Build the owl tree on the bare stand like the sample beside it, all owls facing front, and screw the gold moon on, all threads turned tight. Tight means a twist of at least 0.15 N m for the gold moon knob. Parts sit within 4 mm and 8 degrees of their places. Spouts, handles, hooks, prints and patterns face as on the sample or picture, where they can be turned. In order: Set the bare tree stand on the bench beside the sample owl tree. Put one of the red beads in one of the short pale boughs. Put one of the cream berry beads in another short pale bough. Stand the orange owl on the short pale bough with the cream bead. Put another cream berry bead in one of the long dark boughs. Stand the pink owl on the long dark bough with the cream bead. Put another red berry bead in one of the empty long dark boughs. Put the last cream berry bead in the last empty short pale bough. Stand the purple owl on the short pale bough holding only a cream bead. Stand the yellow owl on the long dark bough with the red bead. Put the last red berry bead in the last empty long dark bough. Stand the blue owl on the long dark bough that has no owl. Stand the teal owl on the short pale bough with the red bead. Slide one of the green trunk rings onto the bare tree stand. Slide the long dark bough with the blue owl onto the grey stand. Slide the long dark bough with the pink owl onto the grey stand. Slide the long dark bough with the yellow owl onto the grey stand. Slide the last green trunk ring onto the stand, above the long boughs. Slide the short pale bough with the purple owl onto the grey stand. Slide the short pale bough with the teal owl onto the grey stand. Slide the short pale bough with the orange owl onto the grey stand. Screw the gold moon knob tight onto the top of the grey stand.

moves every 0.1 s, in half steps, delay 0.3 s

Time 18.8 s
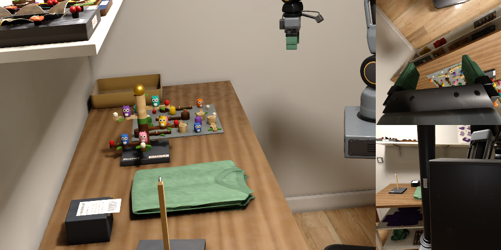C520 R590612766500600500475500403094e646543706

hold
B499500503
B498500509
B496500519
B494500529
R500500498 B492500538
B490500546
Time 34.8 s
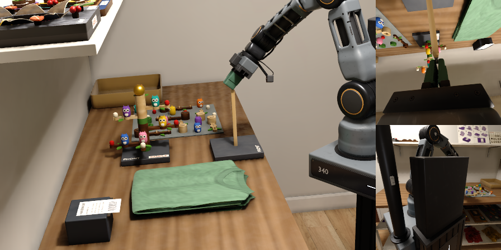C520 R522627698434574486520500402005e601547648

R502496500
hold
hold
hold
R500502498500500500521
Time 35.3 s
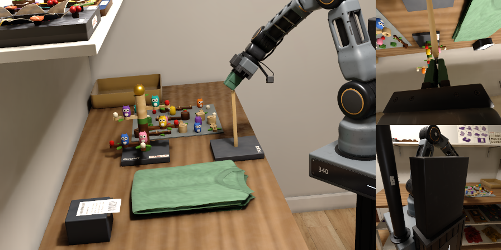C520 R523628698435574486520500402005e601547648

hold
hold
hold
hold
hold
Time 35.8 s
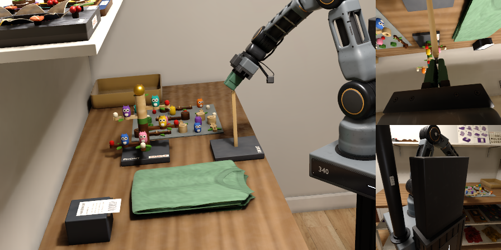C520 R523628698434574486520500402008e601547648

hold
hold
hold
hold
R501468486
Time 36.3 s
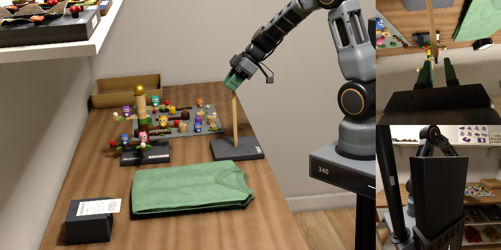C520 R522628698434574486520500402026e601547648

R502442467502498498500
R505460430503496495500
R505496395502494491500
R505518381502492487500
R506526379503490485500
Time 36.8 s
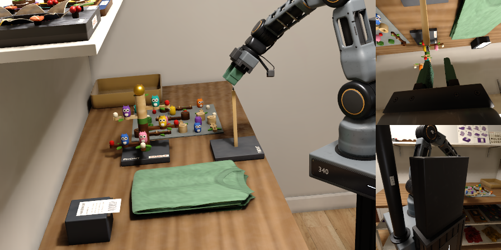C520 R523620690436576486522500402026e606544641

R509532380503488483500
R509532380505486481500
R509532380507486480500
R509532380506486479500
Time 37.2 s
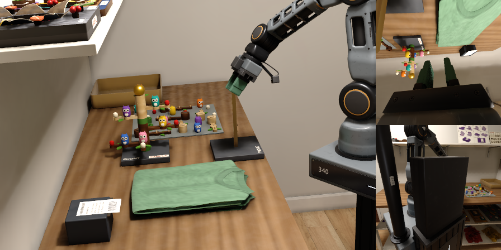C520 R525625664445582484528500404026e613542630

R509532380506484479500
R509532380506484479500
R509532380508484478500
R509532380509484480500
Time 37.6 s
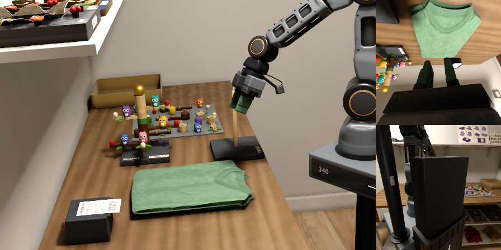C520 R526632641459590484537501407026e616542628

R507530381509486480500
R509530382511486480500
R507530383511486480500
R507532381509486482500
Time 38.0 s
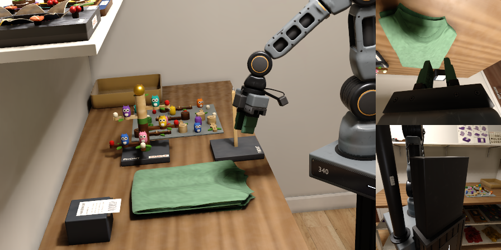C520 R529639611476596487549501413026e610543627

R507532381509486484500
R507530381509488484500
R507530381508490486500
R506530387506490489500
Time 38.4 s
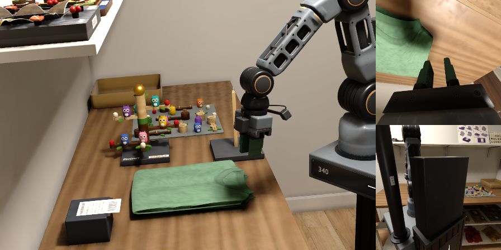C520 R531646586490599494558501418026e597546618

R505524408504492491500
R503518436503496493500
R500510467
hold
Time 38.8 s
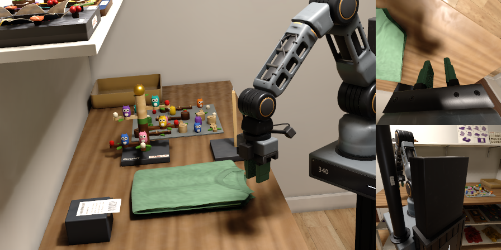C520 R532652562499600500564501423026e587552605

hold
hold
B499500502
B496500508
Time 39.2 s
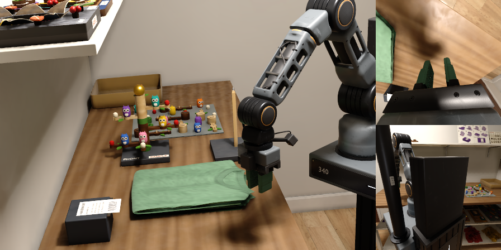C520 R532653558500600500564500423026e585554602

B491500518
B486500528
R502498500 B482499537
B477499545
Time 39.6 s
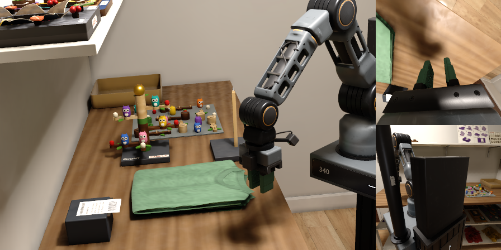C520 R536653557500600500566500425026e587554602

R502500500 B473499551
B470498558
R502500500 B467498565
B464498569
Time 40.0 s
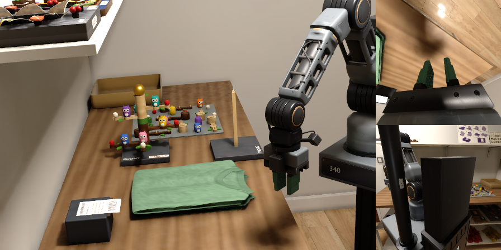C520 R551653552500600500574500432026e596554603

B462497572
B461497577
B459497579
B458497579
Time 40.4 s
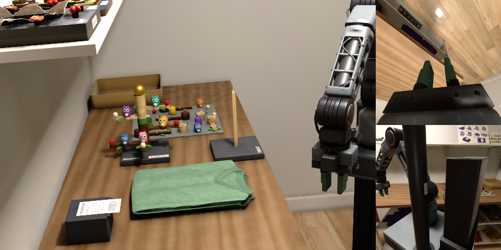C520 R581653549500600500586500449026e613554608

B458497580
B460497578
B461497576
B463497572
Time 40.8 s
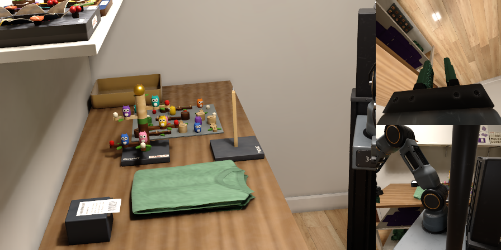C520 R621653555500600500597500474026e638554621

B464497568
B467497562
B470498556
B474498548
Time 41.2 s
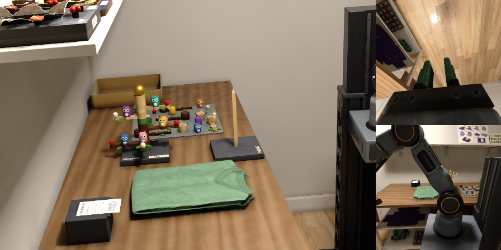C520 R651653567500600500600500497026e653554636

B478498541
B482498535
R498500498 B487499525
R498500498 B491499517
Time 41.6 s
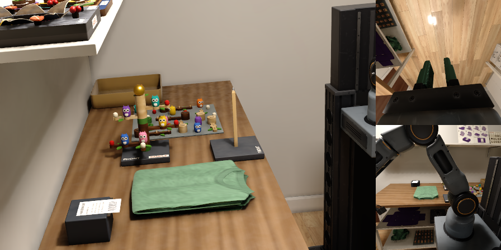C520 R671653580500600500599500513026e661554648

R498500498 B496499509
B497499502
B492499496
B483499489
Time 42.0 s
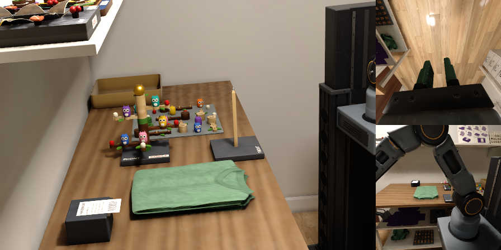C520 R676653586500600500598500518026e663554653

B475499480
B468500471
R498500500 B461501463
B454501458
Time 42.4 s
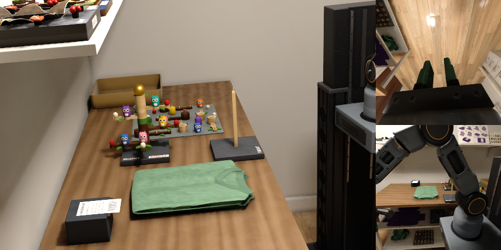C520 R673653592500600500599500516026e661554660

R498498502 B449502456
B444503452
R498500500 B438504449
B435504449
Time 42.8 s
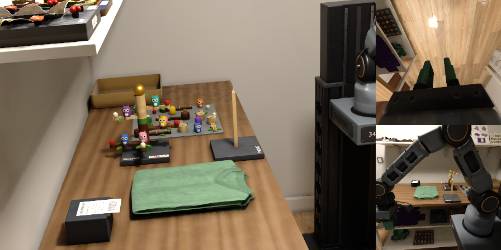C520 R660653607500600500600500508026e656554673

B433504448
B430505447
B429505447
B430505450
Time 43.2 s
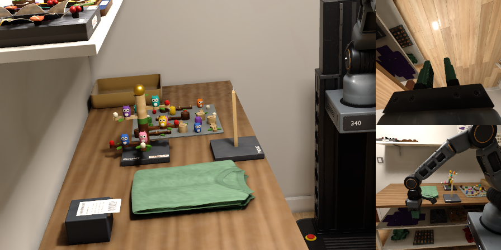C520 R640653638500600500600500492026e645554707

B432504453
B432504454
B436504456
B439504458
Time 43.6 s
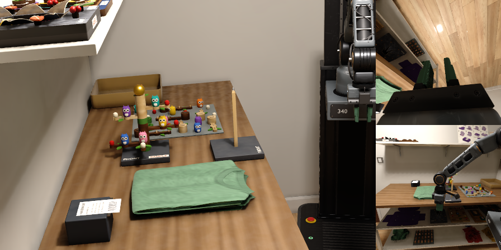C520 R625653672500600500597500476026e642554739

B444503463
B449503467
B456503471
B462502475
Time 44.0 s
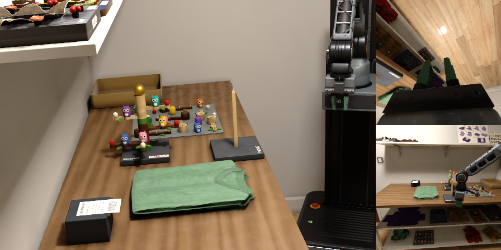C520 R617653703500600500593500463026e643554767

R502500498 B469502482
B476502486
B484501492
B492501498
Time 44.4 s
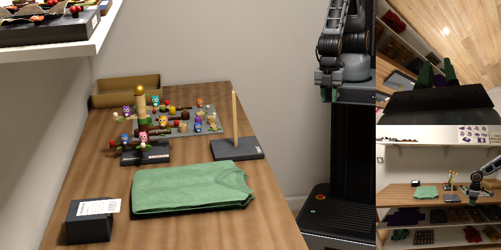C520 R615653723500600500589500455026e645554785

B499501497
B506501489
B511501478
B516501465
